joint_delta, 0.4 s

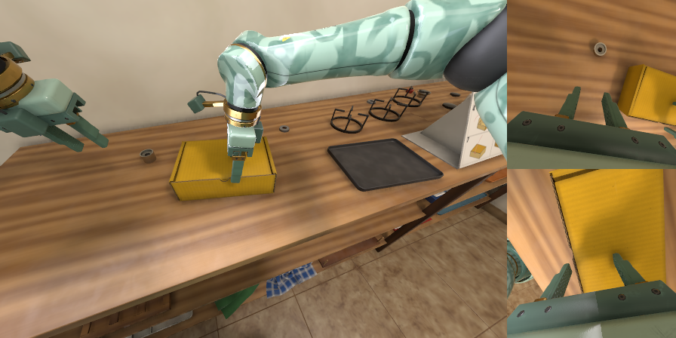R joints 134 17 -109 94 -87 82 -42, 537 -13 87, 2 17 -98, 100 -3 1, 77. L joints 146 57 -111 107 -106 95 20, 567 280 161, 31 -8 -95, 1 -100 9, 40. Torso joints 154. Base. Camera 236 -12 367, 70 -11 -70, -15 -99 0

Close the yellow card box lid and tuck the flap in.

R559555511528512547524499 L500499500500500500500500 B500500500
